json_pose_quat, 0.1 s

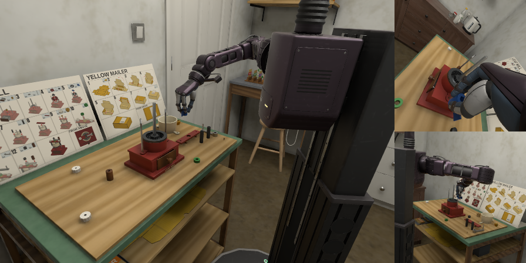R 351 -237 205, 8 8 -99, 69 71 11, 10, tips 13 22 104, 19 40 104, 5 49 108, -8 31 53, -18 34 44. Base. Camera 290 607 523, 1 -90 -43, -100 -4 5
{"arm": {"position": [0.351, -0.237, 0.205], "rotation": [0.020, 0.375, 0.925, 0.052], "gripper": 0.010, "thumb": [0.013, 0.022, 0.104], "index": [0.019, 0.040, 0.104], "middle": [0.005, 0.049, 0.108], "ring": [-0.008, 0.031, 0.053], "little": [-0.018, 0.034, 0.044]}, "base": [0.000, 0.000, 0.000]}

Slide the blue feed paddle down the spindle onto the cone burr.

{"arm": {"position": [0.331, -0.255, 0.170], "rotation": [0.028, 0.448, 0.892, 0.048], "gripper": 0.000, "thumb": [0.012, 0.030, 0.102], "index": [0.019, 0.039, 0.104], "middle": [0.005, 0.042, 0.104]}}
